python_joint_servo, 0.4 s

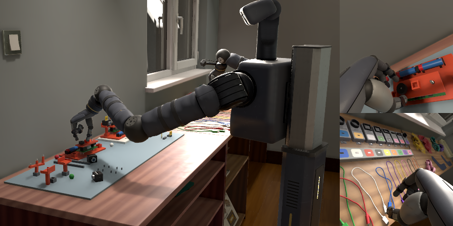R joints 64 66 -45 93 47 -92 49, 572 -498 211, -4 -8 -100, 81 -59 1, 13, tips 15 27 124, 15 66 126, 7 44 74, -10 40 66, -22 39 60. L joints 59 24 -40 66 20 -82 48, 723 278 86, 0 0 -100, -89 -45 0, 18, tips 16 -24 125, 15 -70 125, 6 -44 73, -10 -40 63, -21 -40 56. Torso joints 609. Base. Camera -587 1343 551, 61 -77 -21, -78 -62 2
right.servo_j([1.120, 1.150, -0.791, 1.624, 0.814, -1.600, 0.849])
right.gripper.move(0.013)
right.move_thumb(0.015, 0.027, 0.124)
right.move_index(0.015, 0.066, 0.126)
right.move_middle(0.007, 0.044, 0.074)
right.move_ring(-0.010, 0.040, 0.066)
right.move_little(-0.022, 0.039, 0.060)
left.servo_j([1.027, 0.420, -0.695, 1.159, 0.354, -1.429, 0.831])
left.gripper.move(0.018)
left.move_thumb(0.016, -0.024, 0.125)
left.move_index(0.015, -0.070, 0.125)
left.move_middle(0.006, -0.044, 0.073)
left.move_ring(-0.010, -0.040, 0.063)
left.move_little(-0.021, -0.040, 0.056)
torso.move(0.609)
base.move(0.000, 0.000, 0.000)

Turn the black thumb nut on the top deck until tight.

right.servo_j([1.121, 1.150, -0.791, 1.628, 0.813, -1.604, 0.851])
right.gripper.move(0.012)
right.move_middle(0.006, 0.044, 0.074)
right.move_little(-0.021, 0.039, 0.060)
left.servo_j([1.113, 0.236, -0.697, 0.891, 0.099, -1.640, 1.303])
left.move_thumb(0.015, -0.024, 0.125)
left.move_index(0.015, -0.070, 0.126)
left.move_ring(-0.010, -0.040, 0.066)
left.move_little(-0.021, -0.039, 0.059)
